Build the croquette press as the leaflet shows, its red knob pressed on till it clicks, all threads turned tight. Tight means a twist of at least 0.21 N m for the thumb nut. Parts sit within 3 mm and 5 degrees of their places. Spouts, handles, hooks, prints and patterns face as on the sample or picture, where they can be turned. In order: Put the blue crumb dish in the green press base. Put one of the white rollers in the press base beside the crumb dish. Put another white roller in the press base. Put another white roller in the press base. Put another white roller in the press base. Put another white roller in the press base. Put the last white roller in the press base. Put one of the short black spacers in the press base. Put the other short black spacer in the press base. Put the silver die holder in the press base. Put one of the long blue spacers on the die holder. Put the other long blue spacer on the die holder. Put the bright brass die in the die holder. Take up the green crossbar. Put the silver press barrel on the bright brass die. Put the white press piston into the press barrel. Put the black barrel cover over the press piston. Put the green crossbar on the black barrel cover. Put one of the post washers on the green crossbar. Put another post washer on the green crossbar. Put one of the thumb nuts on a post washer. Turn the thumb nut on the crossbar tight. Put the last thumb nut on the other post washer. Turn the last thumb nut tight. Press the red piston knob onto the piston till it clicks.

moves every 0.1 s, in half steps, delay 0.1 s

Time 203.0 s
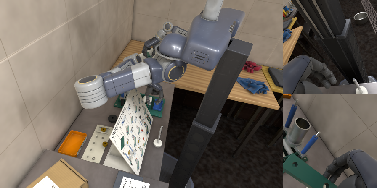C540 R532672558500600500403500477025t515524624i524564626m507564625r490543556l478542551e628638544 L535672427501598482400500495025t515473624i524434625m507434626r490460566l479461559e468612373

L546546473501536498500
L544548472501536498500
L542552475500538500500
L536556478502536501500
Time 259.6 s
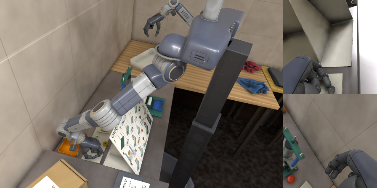C540 R532632558500600500403500477042t515518625i524576625m507575625r490541566l478539559e619625556 L461737389506598480404500472004t518468606i519442608m507456564r490458558l478459552e481638371

L504486498
hold
hold
hold
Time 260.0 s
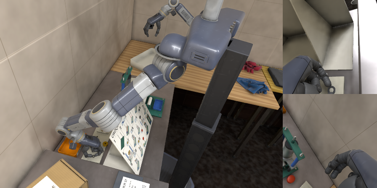C540 R532632558500600500403500477042t515518625i524576625m507575625r490541566l478539559e619625556 L461735389506598480404500472004t518468606i519442608m507456567r490458559l479459554e481637369

L504470514501490498500e496482486
L508442530500478500500e500468466
L514430548500470500500e506468461
L519432568500466500500t500498499i500504498e508476468
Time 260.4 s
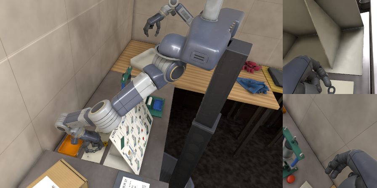C540 R532632558500600500403500477042t515518625i524576625m507575625r490541566l478539559e619625556 L463723398509598481411500455004t518468606i519442608m507456567r490458559l479459554e482631363

L521434578500464500500t500499499i500503499e508480475
L523438582500464500500t500498499m500500499e507482480
L523440582500464500500i501504498m500499498r500500499l500500499e504486485
L524442583501464498500t500497498i501505497r500500498l500500498e505492488
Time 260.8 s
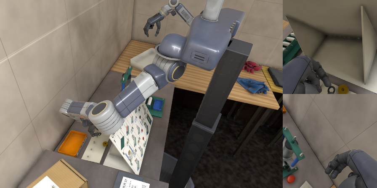C540 R532632558500600500403500477042t515518625i524576625m507575625r490541566l478539559e619625556 L467711414513598483424499435004t518467606i518441608m507456566r490458559l479459553e483627358

L524442583501462498500t500497498i501506497m500499498r500499498e502490491
L524442583500462500500i501505497r500499498l500499499
L526444584502464501500i501506497l500499499
L529448584500464500500t500496497m500500499
